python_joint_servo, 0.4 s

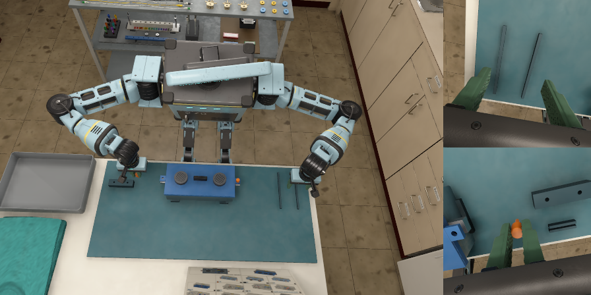R joints 116 70 -94 134 87 -87 64, 364 -292 130, 1 0 -100, 1 -100 0, 14. L joints 100 78 -69 120 90 -96 40, 405 393 165, 0 -1 -100, -2 -100 1, 68. Torso joints 420. Base. Camera 892 14 1358, -48 4 -88, -2 100 5
right.servo_j([2.033, 1.220, -1.649, 2.342, 1.525, -1.524, 1.117])
right.gripper.move(0.014)
left.servo_j([1.748, 1.364, -1.212, 2.089, 1.577, -1.679, 0.695])
left.gripper.move(0.068)
torso.move(0.420)
base.move(0.000, 0.000, 0.000)

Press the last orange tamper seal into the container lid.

right.servo_j([2.070, 0.950, -1.623, 2.347, 1.582, -1.541, 1.385])
right.gripper.move(0.007)
left.servo_j([1.750, 1.365, -1.210, 2.091, 1.579, -1.681, 0.696])
